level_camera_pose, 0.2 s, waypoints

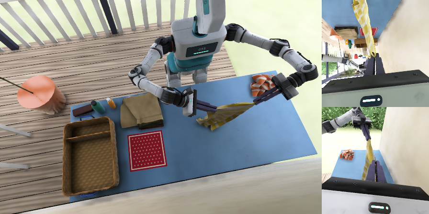R 244 847 325, 90 43 -9, -10 0 -100, 4. L 466 847 364, -82 43 -38, 42 0 -91, 4. Base. Camera 1296, -3 93 37, 100 3 0
R561712331590543491490500400004 L617712341418543462542500409004 B500500500

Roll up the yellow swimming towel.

R561710331590542490489500401000 L617710341418542461543500410000
